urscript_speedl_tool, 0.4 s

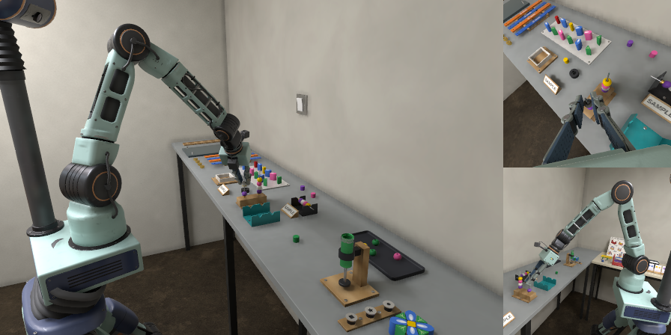R -40 411 1183, 15 81 57, 97 -1 -25, 18. Base. Camera 516, -1 30 96, 100 3 0

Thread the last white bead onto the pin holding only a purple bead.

speedl(in_tool([-0.028, -0.003, 0.041, 0.00, 0.00, 0.00]), a=5)
rq_move(230)
set_base([0.000, 0.000, 0.000])
